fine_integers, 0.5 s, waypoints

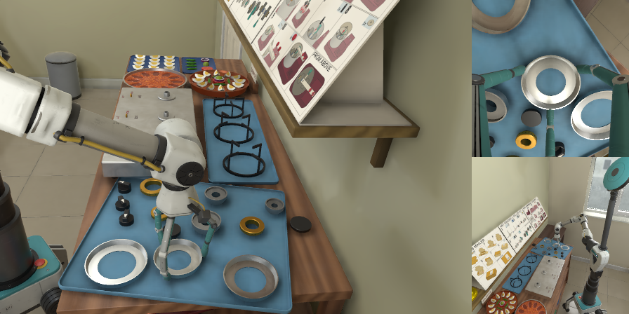R 240 -664 17, 0 0 -100, -88 48 -1, 99, tips 0 -55 199, 49 28 200, -49 28 200. Base. Camera -122 -1160 665, 61 59 -53, 72 -69 8
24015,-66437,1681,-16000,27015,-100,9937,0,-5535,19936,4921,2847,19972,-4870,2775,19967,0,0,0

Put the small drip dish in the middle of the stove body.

24036,-66412,4971,-15999,27014,-102,8437,0,-3935,19854,2739,1556,19790,-2783,1602,19790,1,-17,0
